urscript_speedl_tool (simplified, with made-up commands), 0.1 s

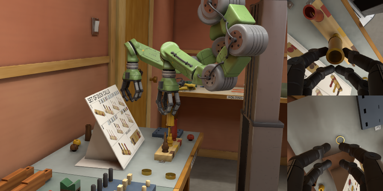R -53 294 1777, 0 100 0, 86 0 -50, 14, tips 18 -15 147, 18 15 147, -18 15 147, -18 -15 147. L 110 304 1501, 0 100 -1, 57 -1 -82, 21, tips 18 18 146, 18 -19 147, -18 -7 143, -18 8 143. Base. Camera 1301, 0 15 99, 100 -3 0

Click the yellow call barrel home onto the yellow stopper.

right: speedl(in_tool([0.000, 0.000, 0.000, 0.00, 0.00, 0.00]), a=5)
right: rq_move(227)
right: set_thumb([0.000, 0.000, 0.000])
right: set_index([0.000, 0.000, 0.000])
right: set_middle([0.000, 0.000, 0.000])
right: set_ring([0.000, 0.000, 0.000])
left: speedl(in_tool([-0.002, 0.006, -0.008, 0.00, 0.00, 0.00]), a=5)
left: rq_move(243)
left: set_thumb([0.000, 0.000, 0.000])
left: set_index([0.000, 0.000, 0.000])
left: set_middle([0.000, 0.000, 0.000])
left: set_ring([0.000, 0.000, 0.000])
set_base([0.000, 0.000, 0.00])
